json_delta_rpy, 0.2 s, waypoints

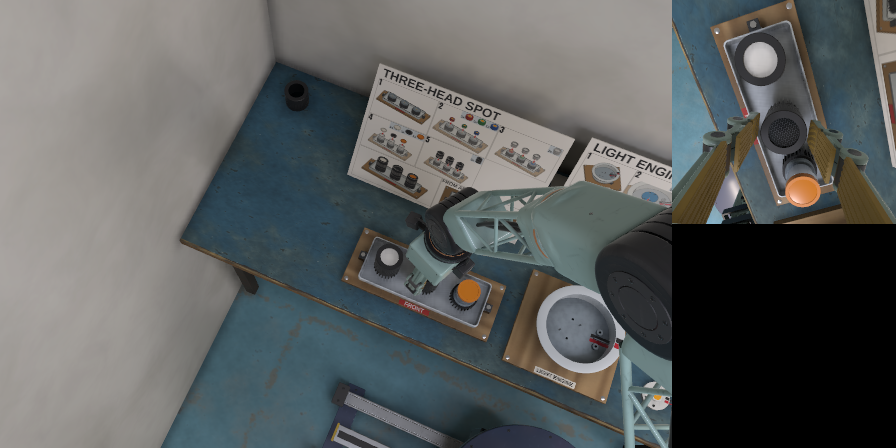R 519 -355 97, 0 0 -100, -43 -91 0, 68. Base. Camera 571 40 1412, 12 -30 -95, -92 -40 1

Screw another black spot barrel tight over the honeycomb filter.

{"arm": {"position": {"x": 0.0, "y": 0.0, "z": 0.6}, "rotation": {"roll": 0.0, "pitch": 0.0, "yaw": 3.3}}, "base": {"forward": -0.1, "left": 0.0, "turn_left": 0.0}}
